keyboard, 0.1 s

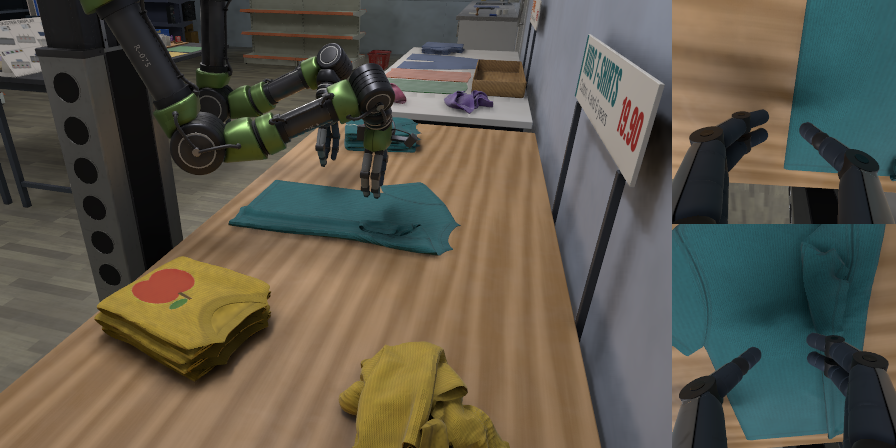R 91 423 1032, -1 100 0, -33 0 -94, 50, tips 0 -34 145, 12 33 147, -12 33 147. L -22 427 1233, 0 100 0, -28 0 -96, 34, tips 0 26 146, 12 -25 147, -12 -25 146. Base. Camera 504, 0 45 89, 100 0 0

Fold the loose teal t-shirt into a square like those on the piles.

R> d13 f1 w15 L> a13 f1 w1
